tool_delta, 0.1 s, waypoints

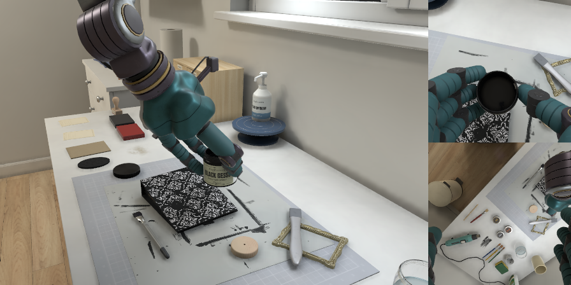R -106 -50 392, 0 100 0, 32 0 95, 202, tips 0 -119 232, 37 116 235, 0 116 235, -37 116 235. L 11 332 692, 47 80 37, 62 0 -78, 66, tips 0 44 231, 37 -35 232, 0 -49 235, -37 -39 233. Camera 465, 0 39 92, 100 0 0

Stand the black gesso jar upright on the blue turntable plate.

R500500500t500500500 L548454536506501492486t500480495i500503499m500521496r500509498
